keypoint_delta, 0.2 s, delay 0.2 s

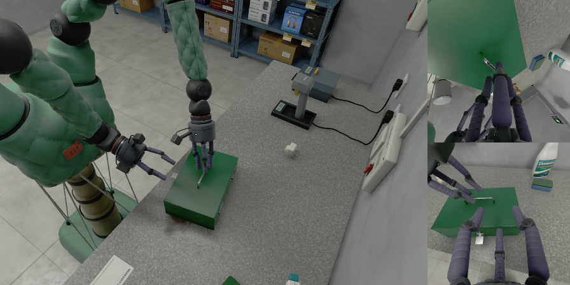R -124 690 499, 87 37 -32, -12 -46 -88, 57. L -6 703 535, 8 86 -50, 90 -28 -33, 30. Camera 831, 2 74 67, 100 -3 0

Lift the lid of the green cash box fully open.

R500500500 L502523492496500500504498497
